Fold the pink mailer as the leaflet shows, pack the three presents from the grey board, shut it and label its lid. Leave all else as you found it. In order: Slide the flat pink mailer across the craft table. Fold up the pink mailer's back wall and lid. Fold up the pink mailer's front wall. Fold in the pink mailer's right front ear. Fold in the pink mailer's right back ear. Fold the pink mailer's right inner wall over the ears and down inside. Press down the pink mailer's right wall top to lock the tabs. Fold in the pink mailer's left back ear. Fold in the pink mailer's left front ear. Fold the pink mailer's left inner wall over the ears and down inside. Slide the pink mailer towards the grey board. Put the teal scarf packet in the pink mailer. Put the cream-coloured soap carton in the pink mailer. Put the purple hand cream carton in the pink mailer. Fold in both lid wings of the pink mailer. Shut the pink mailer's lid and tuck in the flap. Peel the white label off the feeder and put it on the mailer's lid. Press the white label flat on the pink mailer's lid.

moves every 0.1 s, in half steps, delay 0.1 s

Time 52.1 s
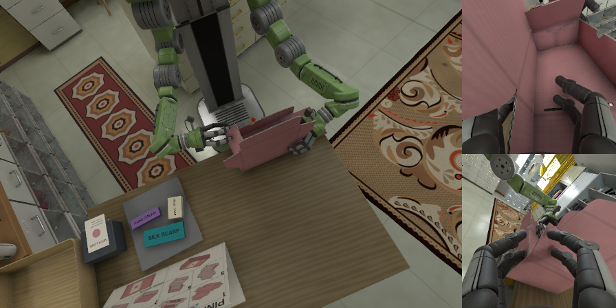C567 R472699355596513523526433430032t519473645i518521644m482528645r482468646e411689416 L529713346421541454463527589052t518534647i518466647m482466647r482533646e537693438

R523496501497504552500t500494501i500512502m500511502r500495501e516488507 Lr500531500e491514508
R523500503495506552500t500497500i500506501m500510501r500496500e517496505 Le491512508
R523504501491508553500r500501500e522500506 Li500503499e491512508
R521508504486508552500
R519512504484510548500t500501500i500499500m500504501r500501500
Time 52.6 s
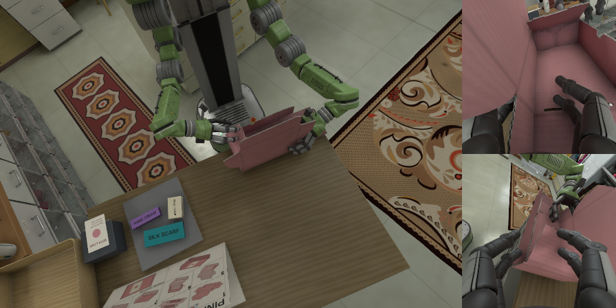C567 R476699356582555515549446432059t519463646i518537647m482542647r482462647e415686419 L530713346421541454463527589052t518534647i518466646m482466647r482533646e537692438

R517514505479512547500t500502500m500496500r500502500
R515514505477514546500i500498500r500503500
R515518503477514544500t500502500m500495500
R515522503477512544500t500498500i500502500m500495500r500499500 Li500503500r500530500
R513528501481508545500t500497500i500503500m500495500r500498500
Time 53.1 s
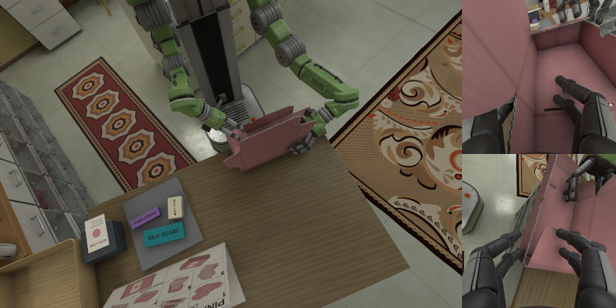C567 R479703357557582495560454435056t519464647i518536647m482543647r482463647e421686425 L530713346421541454463527589052t518534647i518466646m482466647r482533646e537692438

R510534500491504545500t500498500i500502500m500493500
R504530499500498537500t500494500i500506500m500498500r500494500
R494520501503490526500t500499500i500502500m500494500r500499500
R485510497502476518500t500494500i500507500m500501500r500494500
R480508490502462512500t500499500i500502500m500496500r500499500
